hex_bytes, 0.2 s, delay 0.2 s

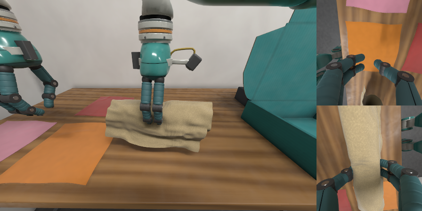R -5 136 223, 0 100 1, -15 1 -99, 43, tips 0 -33 146, 12 26 147, -12 28 147. L -280 118 221, -1 100 -1, 1 1 100, 19, tips 0 18 145, 12 -17 147, -12 -17 146. Base. Head 0 28. Camera 1067, 0 47 88, 100 0 0

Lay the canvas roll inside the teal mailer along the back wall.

804800805800800800C63800800800800800800800800800800800800800800800DA9800800800800800800800800800800800800800800
